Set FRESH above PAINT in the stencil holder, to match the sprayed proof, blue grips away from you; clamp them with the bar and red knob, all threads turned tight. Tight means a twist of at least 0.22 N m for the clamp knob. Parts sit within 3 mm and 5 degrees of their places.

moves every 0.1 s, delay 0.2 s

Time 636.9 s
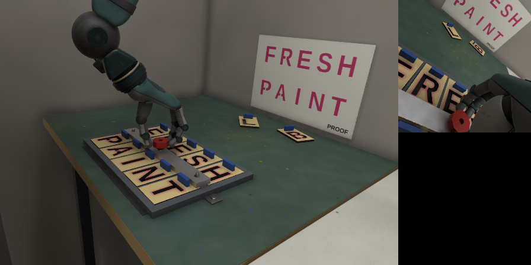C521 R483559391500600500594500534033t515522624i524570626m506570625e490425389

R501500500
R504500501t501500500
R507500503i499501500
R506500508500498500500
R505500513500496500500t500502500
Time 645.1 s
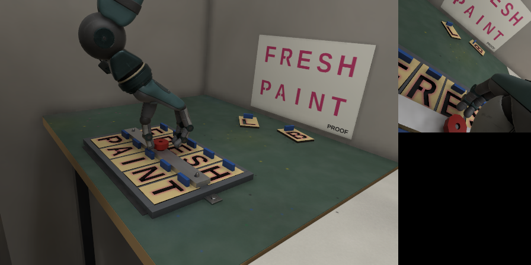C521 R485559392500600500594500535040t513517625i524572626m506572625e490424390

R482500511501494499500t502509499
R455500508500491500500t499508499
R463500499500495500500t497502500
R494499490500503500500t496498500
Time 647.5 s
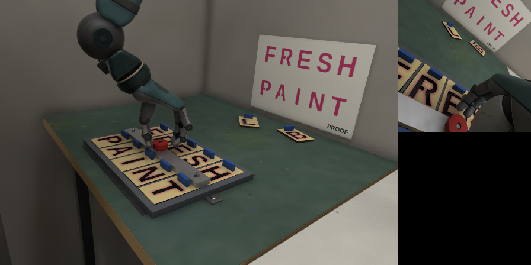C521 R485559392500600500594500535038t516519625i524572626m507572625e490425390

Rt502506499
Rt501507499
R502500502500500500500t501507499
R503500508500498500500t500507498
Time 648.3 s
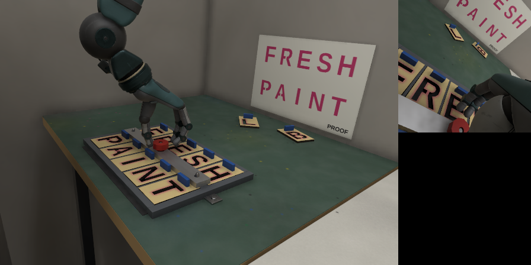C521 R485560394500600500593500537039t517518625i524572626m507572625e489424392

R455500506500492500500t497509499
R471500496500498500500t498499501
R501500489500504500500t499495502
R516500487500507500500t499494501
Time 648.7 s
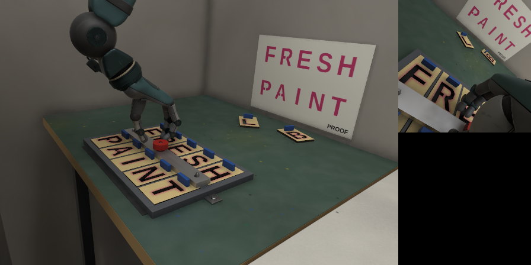C521 R476559398500600500589501545029t516527623i524572626m507572625e486427398

R517500486500507500500
R513500479500509500500m498498500
R507500473500510500500m498496500
R500501473500509500500m497494499
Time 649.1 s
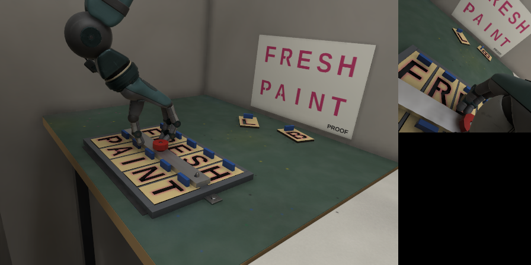C521 R479559394500600500592500539037t515522624i524572626m509576626e488426394

R500501478500507500500m498494499
R516500486500506500500i498492499m500499500
R530500496i498491498m501501500
R525500510500498500500i499497499
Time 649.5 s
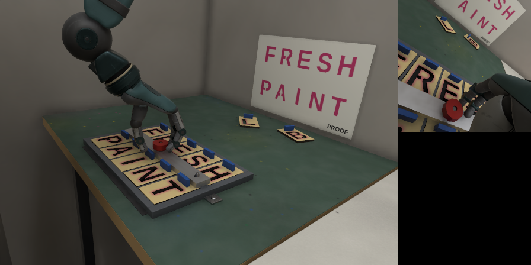C521 R482559385500600500596500528038t515522624i525578626m506571625e492427384

R509500517500494501500i500501500
R495499514500495500500
R489499508500497500500
R487500507500497500500t507500500
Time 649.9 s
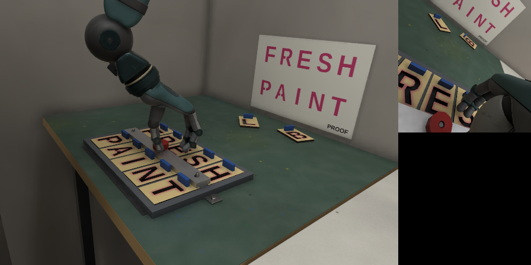C521 R490560388500600500596500528035t513521624i523571625m506572625e492424384

R488500509499495500500t510498501
R488500506496491499500t512500501
R490500502493487497500t512502500
R494500500491484496500t506503500
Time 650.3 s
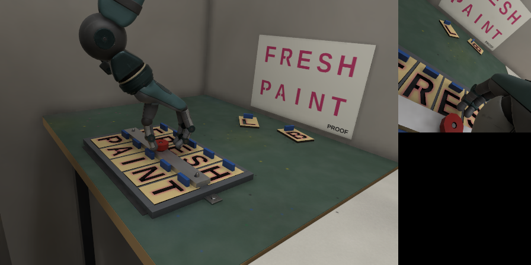C521 R485559391500600499594500534038t509519624i523572625m506572625e490425389

R497500501490483495500t498501500
R498500502489482493500t496500500
R498501502490484494500t496500500
R499501501494491496500
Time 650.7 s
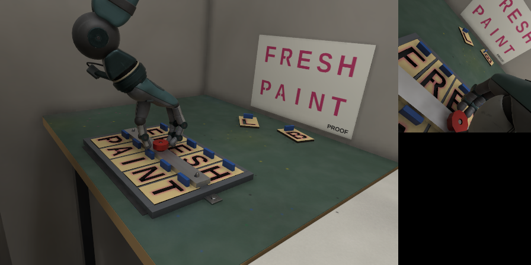C521 R483559391507599488585500553035t519521624i523572625m506572625e489425392

hold
R499500500500500500500
hold
hold
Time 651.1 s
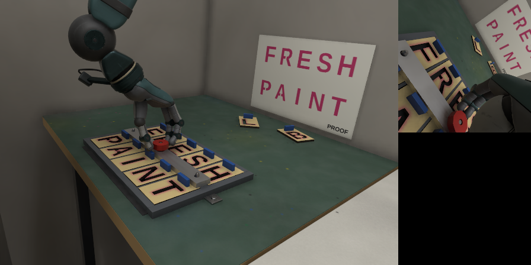C521 R483560391516597481576500565035t515521624i523572625m506572625e488427393

Rt500502500i500499500m500498500
Rt500505500i500496500m500495500
hold
Rt499500500i500496500m500499500
R500500500t500506499i500499500m500497499
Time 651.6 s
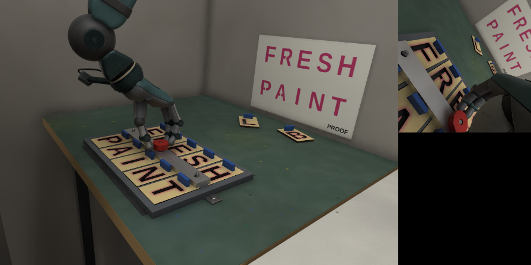C521 R483560391516597481576500565032t515523625i523570625m506570625e488427393

Rt500507498i500498499m500496498
Rt501509498i500496499m500495498
R500500499503505502500t501509498i500495499m500494498
R501500499507511504500t501510498i499495499
R501499499509515506500t501511498i499495499m499493498
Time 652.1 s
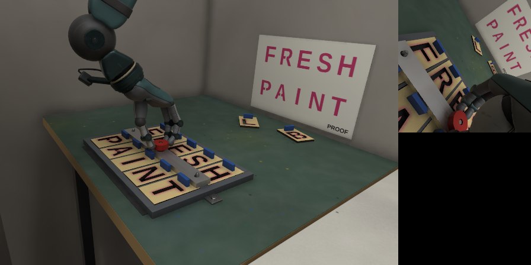C521 R483560391515597482576500565027t515526624i524569625m507569625e488427393

R501499499510517506500t502512497i499494499
R501500498510517505500t504513497m499492498
R501500498510517504500t505514497i499493499m500491498
R501500497511517504500t506515496i499493498
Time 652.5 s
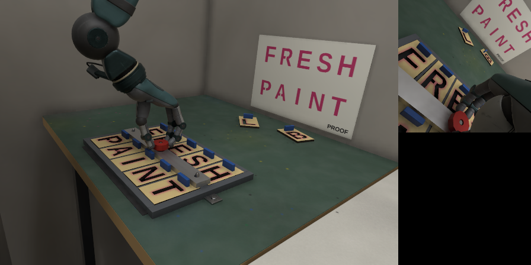C521 R483560391504600492588500547026t512527624i524568625m506569625e489426392

R501500497511518503500t507517496m500490497
R501500497511517503500
R500500497511517502500t509519495i498492498m499489497
R500500497512517501500t510520495
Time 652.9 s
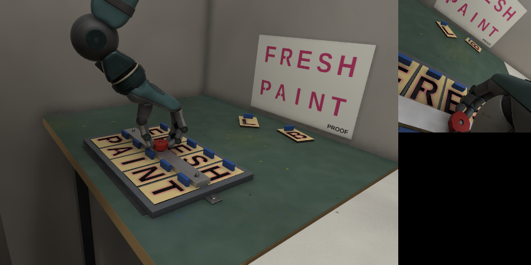C521 R483560391499600507597500525026t511527624i524567625m507568625e490426389

R500500497512517501500t511521494i498491498
R500500498512517500500t511522493i498490497m499488496
R499501497513517499500
R499501498510512499500t512524492i498490497m499486495
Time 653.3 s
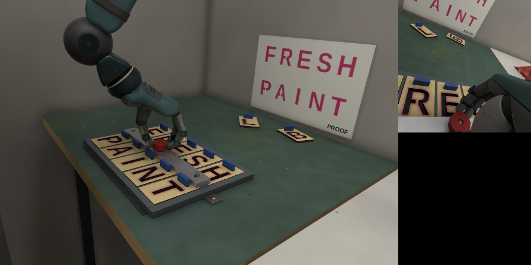C521 R483559391499597523600500502026t510527624i524567625m507569625e491429387

hold
R500500498501502500500t510525491i498489496m499484494
hold
Rt509524492i498489497m499485495
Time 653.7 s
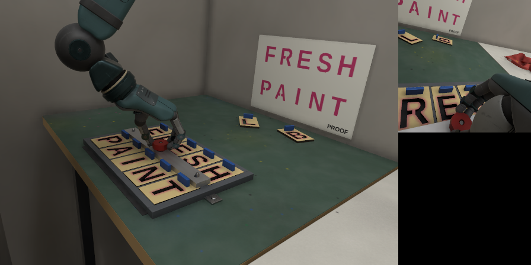C521 R483559391504594533599500489025t513528624i523567625m507569625e491433386

Rt504511497i499495499m499493498
Rt499500500i500501500m500501500
Rt500498500i500503500m500503500
Rt500496500i500504500m500504500
Rt501497500
Rm500501500
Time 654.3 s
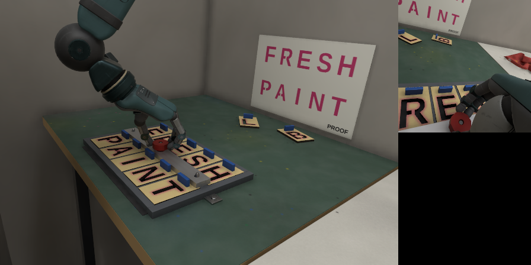C521 R483559391504594533599500488029t513526624i524569625m507571625e491433386

Rt501498500m500499500
Ri500501500
R500500500496496501500t501499500
R501500500491489501500
R501500501488485501500
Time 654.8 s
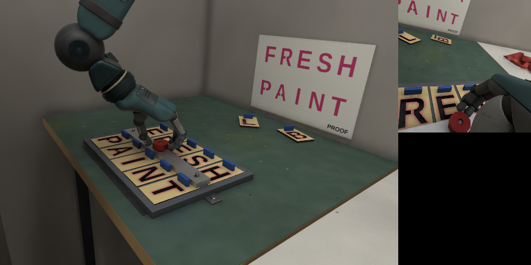C521 R483559391504594534599500488035t514522624i524571625m507573625e491433386

R501500502487484500500
R500499502488483500500
R500499502488483499500
R500499502489483498500
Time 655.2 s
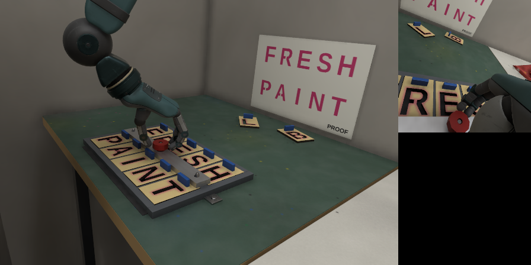C521 R483560391499598519600500506035t515522624i524572625m507572625e491429387

R500500502489484498500
R499500503490484498500
R499500503490483497500
R499500502490483496500
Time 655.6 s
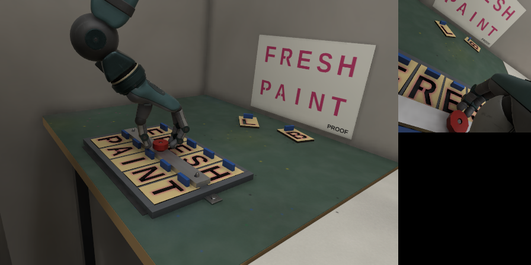C521 R483559391499600503595500530035t515522624i524572625m507572625e490426389

R499500502490483495500
R499500502490483494500
R498500502490483493500
R497501501490484493500
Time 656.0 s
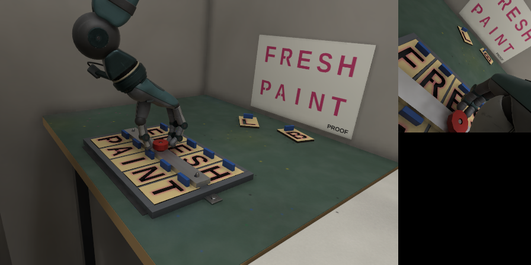C521 R483560391507599489586500552035t515522624i524572625m507572625e489425391

R497501501491484492500t501502500i500498500m500498500
R498501501493488494500t501504500i500495500m500495500
hold
Rt500503500i500501500m500495500
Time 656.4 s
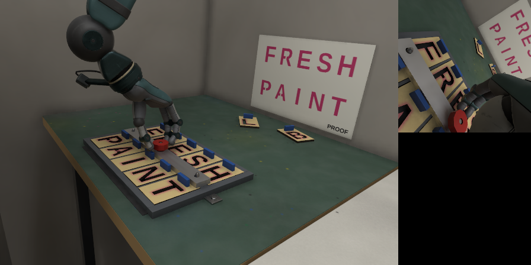C521 R483560391521595479571500571034t515522624i524572625m507572625e488428394

Rt500501500i500498500m500499500
R500500500500500500500t501516496i499490498m499492497
Rt503527491i498484495m499487494
Ri498486496
Rt503527491i498485496m500486495
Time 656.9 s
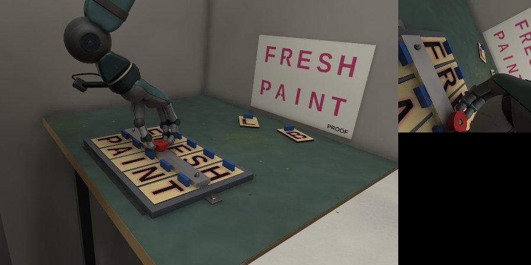C521 R483560391525594477567500574027t515526624i524569626m506568625e488429395

R500499499503505502500t503528490
R501499499507511506500
R502499499509515507500t504530489i498484495m499485494
R502499498509516507500t506533487i498482494m499483493
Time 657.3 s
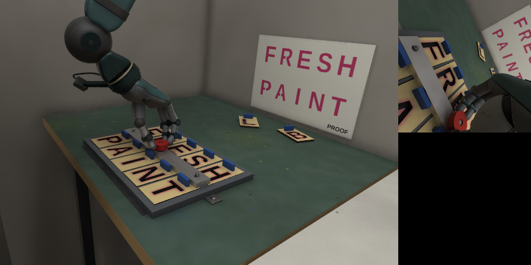C521 R483560391522595479570500571025t514527624i524568625m507568625e488429394

R502499498510517507500t508537484i497481493m499481492
R502499498510517506500
R501499497510517505500t511537484i496483494
R501499497510517505500t513538483
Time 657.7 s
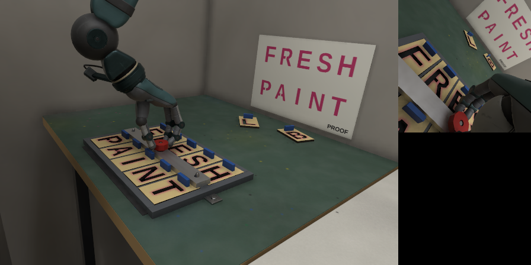C521 R483560392507599488585500553024t509527624i525565625m507567625e489426392

R501499497510517504500
R501499496510517503500t516537484
R501500496510517503500
R500500496511517503500t518537483m498480492
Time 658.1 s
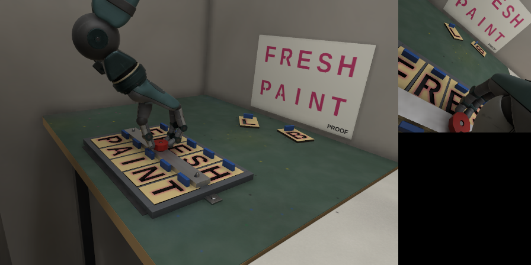C521 R483560392500600502594500533024t506528623i524565625m507568625e490426390

R500500496511517502500
R500500496511517501500t519537483i497483494
R500500497512517500500
R499501497512517500500t520537483
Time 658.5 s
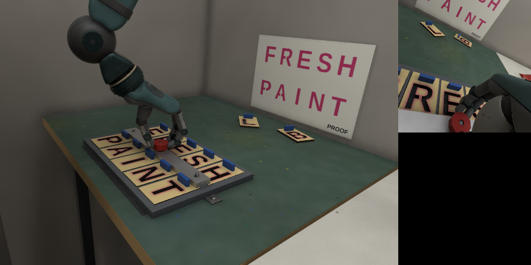C521 R483559391498599517599500511024t507528623i524565625m507569625e490427388

R499501496513517499500
R499501496513517498500
R500500496510512498500
R500500497t517536483i497481493m499478491
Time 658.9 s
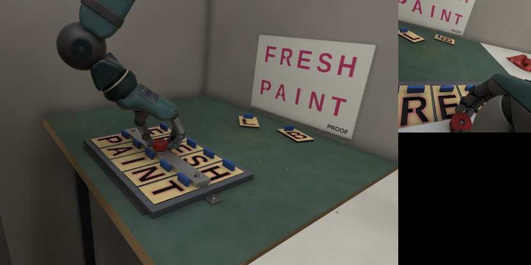C521 R483559391504594534599500488024t511528623i524566625m506569625e491432386

hold
R501500498501502501500
Rt518536483
hold
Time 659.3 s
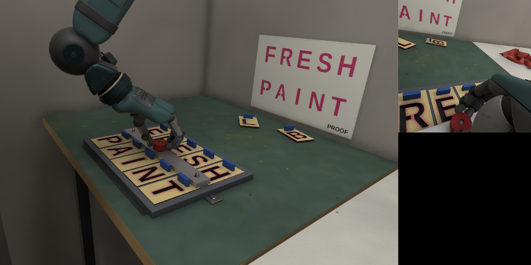C521 R483559391508592539598499482024t511528623i525565625m506569625e491435386

Rt515534486i496483493m499480492
Rt509516496i498492498m500491497
Rt500499500i500501500m501500500
Rt500498500i500503500m500502500
Rt501496500i500504500m500504500
Rt503492500i500508500m500508500
Rt505492501i499508500m500506500
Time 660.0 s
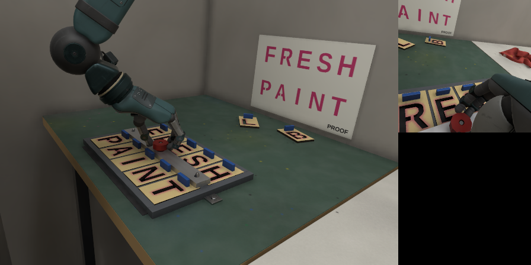C521 R483559391507592540598500481028t509526623i525567626m506571625e491435385

Rt504496501i499504500m501500500
Rm500497500
R500498500t501501500i500499500
R500494500
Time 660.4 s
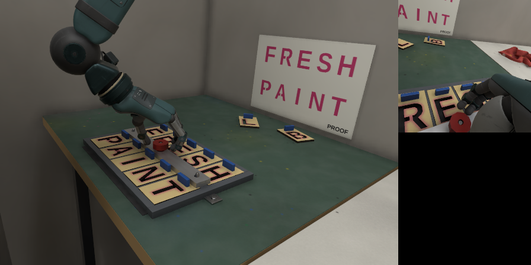C521 R483559391508591540598500480043t514518624i524575626m506577625e491435385

R500487500
R500482500t500498500i500502500m500503500
R500483500499499500500t500490500i500510500m500510500
R501487501498497500500
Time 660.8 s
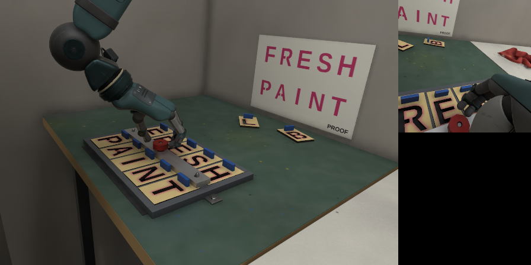C521 R483557391508591540598500480040t515519624i524575626m506574625e491433385

R503486503495494500500
R506481505493490500500
R507475506490487500500
R507471507489486499500
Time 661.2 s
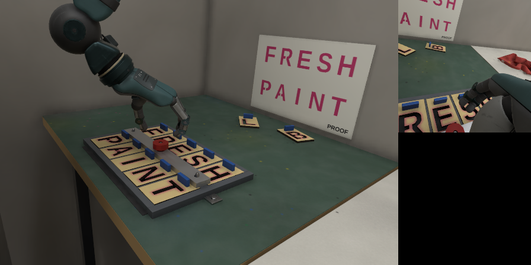C521 R484550391506593537599500484059t515510624i524584626m506584625e491425385

R508469507489485499500
R508469508489484500500
R509470508489484500500
R509470507489484499500
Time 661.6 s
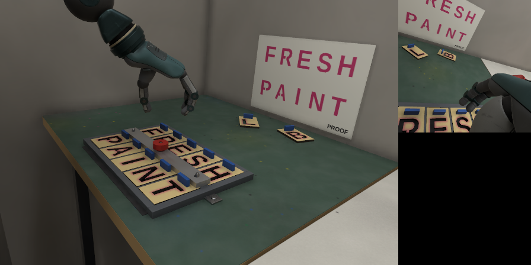C521 R486539393502597523600497504060t515509624i524584626m506584625e489408387

R508472506490485499500
R507474506491487500500
R505480505493490500500
R504487504495493500500
